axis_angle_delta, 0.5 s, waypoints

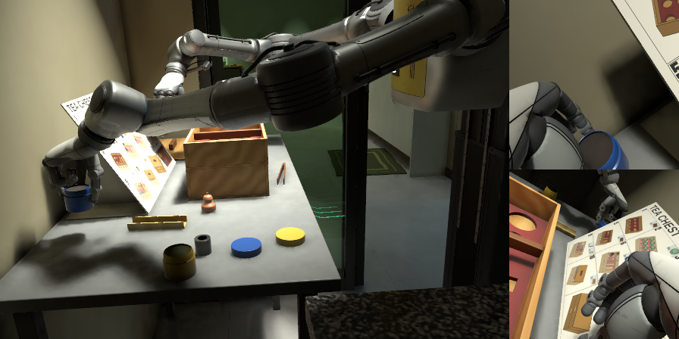R 724 -238 153, 3 9 -100, 34 93 9, 19, tips 16 33 134, 26 68 136, 7 68 135, -11 43 71. L 853 189 94, 12 -19 -97, -98 12 -15, 31, tips 13 -16 134, 16 -80 135, 7 -47 73, -11 -44 64. Base. Camera 489 986 372, 0 -95 -30, -100 1 -5

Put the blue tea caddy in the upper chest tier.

right position: 0.0 0.0 0.1; rotation: -0.53 -0.83 -0.17 0.1; gripper: 2.0; thumb: 0.0 -0.1 0.0; index: 0.0 0.0 0.0; middle: 0.0 0.0 0.0; ring: 0.0 0.0 -0.1
left position: -8.2 -4.3 6.0; rotation: -0.01 0.01 -1.00 21.0; gripper: 1.8; thumb: 0.1 -2.2 -0.3; index: 0.2 2.0 -0.4; middle: 0.0 -0.1 -0.5; ring: 0.0 -0.2 -0.4
base: 0.0 0.0 0.0
